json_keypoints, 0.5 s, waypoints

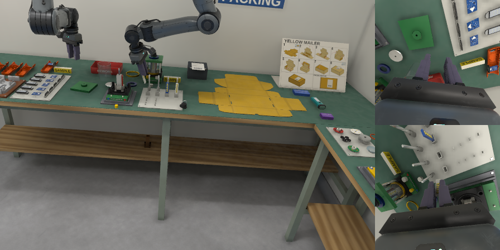R 211 -111 931, 22 -23 -95, -93 25 -28, 13. L 300 267 950, 0 0 -100, 50 87 0, 34. Base. Camera -1240 -282 1501, 86 -5 -51, 0 -100 9
{"right": {"points": [184.2, -82.5, 1044.2, 225.8, -114.8, 935.1, 195.4, -106.4, 926.0]}, "left": {"points": [300.0, 267.0, 1070.1, 313.6, 290.6, 950.2, 286.7, 243.9, 950.1]}, "base": [0.0, 0.0, 0.000]}

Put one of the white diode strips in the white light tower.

{"right": {"points": [197.8, -21.5, 1066.2, 226.1, -36.2, 950.0, 211.6, -50.0, 950.0]}, "left": {"points": [299.9, 267.1, 1070.1, 313.4, 290.6, 950.2, 286.6, 243.9, 950.1]}, "base": [-0.3, 0.2, 0.000]}
